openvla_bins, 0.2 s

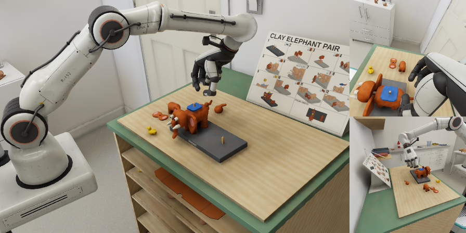R 98 -82 1227, -15 94 32, -41 -35 84, 23, tips 23 35 155, 24 98 156, 8 62 105, -14 58 90, -31 56 81. Base. Camera 730, -11 -85 -52

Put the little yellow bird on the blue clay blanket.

111 121 127 98 151 164 43 128 128 128 128 128 128 128 128 128 128 128 130 128 128 129 128 128 128
